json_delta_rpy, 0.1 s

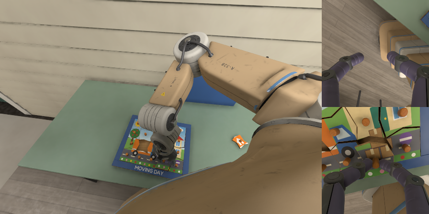R 211 -132 66, 0 0 -100, -87 -50 0, 8, tips 0 -12 146, 0 12 147. L 319 289 326, 0 -1 -100, -4 -100 1, 35, tips 0 26 146, 0 -26 146. Base. Head -31 52. Camera 85 -38 627, 53 -32 -78, -52 -85 0

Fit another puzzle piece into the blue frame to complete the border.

{"right": {"position": {"x": 0.2, "y": -0.1, "z": -2.1}, "rotation": {"roll": -0.1, "pitch": -0.2, "yaw": 0.0}, "grip": 0.00}}
